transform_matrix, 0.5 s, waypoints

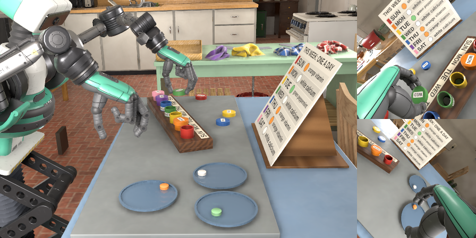R 433 -335 140, 0 0 -100, 97 26 0, 55, tips 15 11 124, 24 82 125, 7 82 125, -10 40 66, -21 39 60. L 540 87 110, 0 0 -100, -100 9 0, 34, tips 15 -21 124, 24 -70 125, 5 -71 125, -10 -41 57, -22 -42 51. Base. Camera 592 -1100 434, -5 94 -33, 100 4 -3
right matrix: -0.258 0.966 -0.001 0.433 0.966 0.258 0.004 -0.335 0.004 0.000 -1.000 0.140; gripper: 0.055; thumb: 0.015 0.011 0.124; index: 0.024 0.082 0.125; middle: 0.007 0.082 0.125; ring: -0.010 0.040 0.066; little: -0.021 0.039 0.060
left matrix: -0.088 -0.996 0.002 0.540 -0.996 0.088 0.004 0.087 -0.004 -0.002 -1.000 0.110; gripper: 0.034; thumb: 0.015 -0.021 0.124; index: 0.024 -0.070 0.125; middle: 0.005 -0.071 0.125; ring: -0.010 -0.041 0.057; little: -0.022 -0.042 0.051
base: 0.000 0.000 0.000

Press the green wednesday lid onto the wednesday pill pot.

right matrix: -0.258 0.966 -0.004 0.433 0.966 0.258 0.002 -0.334 0.003 -0.003 -1.000 0.140; index: 0.023 0.082 0.125; middle: 0.006 0.082 0.125
left matrix: -0.081 -0.997 -0.006 0.513 -0.997 0.081 0.003 0.059 -0.003 0.006 -1.000 0.106; gripper: 0.019; thumb: 0.018 -0.052 0.115; index: 0.022 -0.055 0.121; middle: 0.005 -0.056 0.120; ring: -0.010 -0.042 0.056; little: -0.021 -0.041 0.051
base: 0.000 0.000 -0.001
